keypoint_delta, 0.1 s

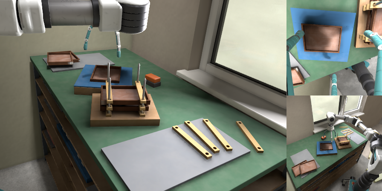R -132 299 1049, 0 100 -1, -41 -1 -91, 175, tips 0 -95 199, 82 47 200, -82 47 200. Base. Camera 1290, 4 44 90, 100 -8 0

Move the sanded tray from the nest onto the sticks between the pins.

R495532534462499514540502489t500500500i500500500m500499500 B500500500
